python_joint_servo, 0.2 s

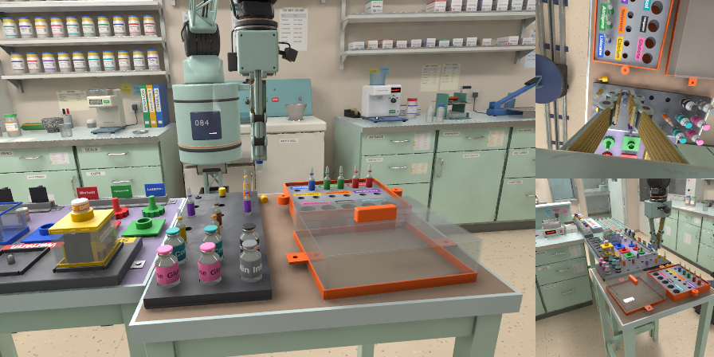R joints -13 49 97 -2 33 -75, 832 180 154, 1 -1 -100, 100 -1 1, 15. Torso joints 264. Base. Camera 1572 137 306, -96 8 -29, 9 100 -3
arm.servo_j([-0.227, 0.863, 1.695, -0.028, 0.577, -1.309])
arm.gripper.move(0.015)
torso.move(0.264)
base.move(0.000, 0.000, 0.000)

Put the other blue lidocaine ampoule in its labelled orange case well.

arm.servo_j([-0.288, 0.850, 1.737, -0.006, 0.557, -1.267])
arm.gripper.move(0.011)
